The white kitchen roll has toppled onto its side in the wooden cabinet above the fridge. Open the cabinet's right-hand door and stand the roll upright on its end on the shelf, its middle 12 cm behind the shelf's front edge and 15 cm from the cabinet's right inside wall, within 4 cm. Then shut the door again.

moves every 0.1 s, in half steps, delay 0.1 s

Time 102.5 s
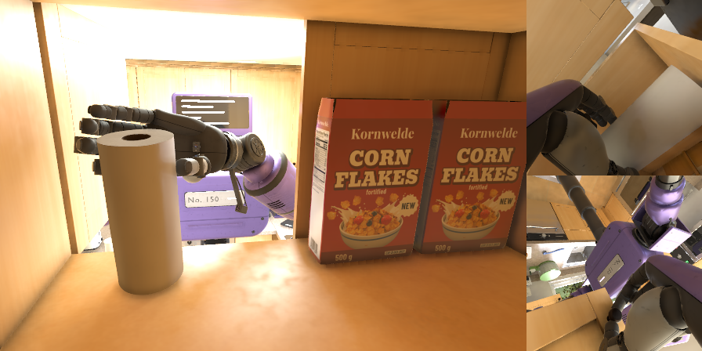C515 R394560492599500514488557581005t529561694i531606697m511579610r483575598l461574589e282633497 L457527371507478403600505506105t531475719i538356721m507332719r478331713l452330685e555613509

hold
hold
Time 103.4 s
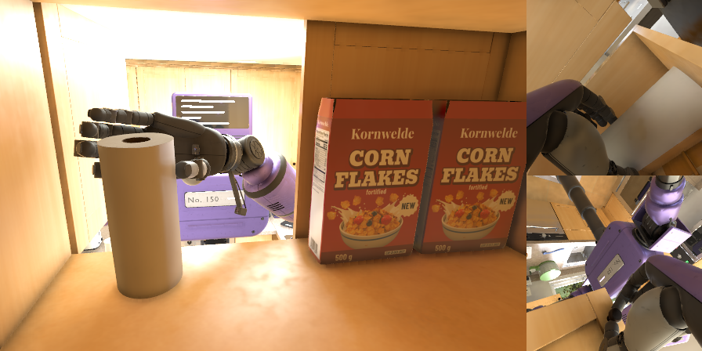C515 R394560492599500514488557581005t529561694i531606697m511579610r483575598l461574589e282633497 L457528372507478403600505506105t531475719i537356721m507332719r478331713l452330685e555614509

hold
Lt498506502i500492500m500490500r500494500l501494497
Lt498499503i498501501
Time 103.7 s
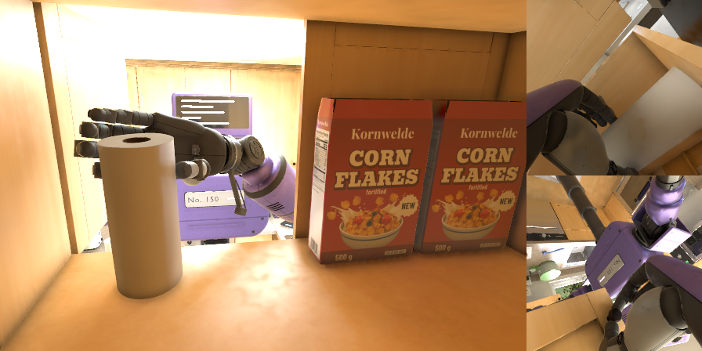C515 R394560492599500514488557581005t529561694i531606697m511579610r483575598l461574589e282633497 L457528372507478403600505506105t531475719i537356721m507332719r478331713l452330685e555614509

Lt498496503i498504501m500492500r500494500
Lt498504501i499503501r500495500l500498499
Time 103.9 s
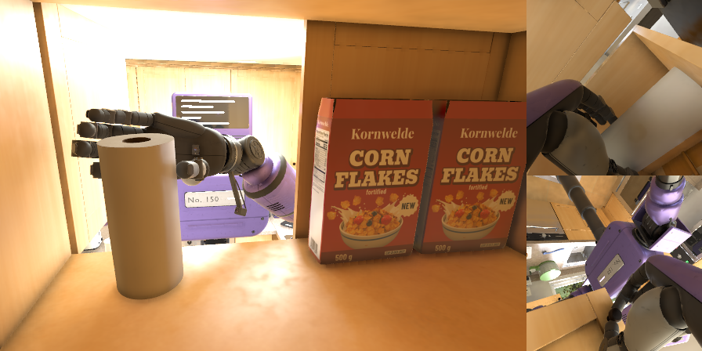C515 R394560492599500514488557581005t529561694i531606697m511579610r483575598l461574589e282633497 L457528372507478403600505506115t529479721i537352722m507324719r478326713l452325683e555614509

Lt496514500i500502501r500495500
Lt495523498i501501501r500495500
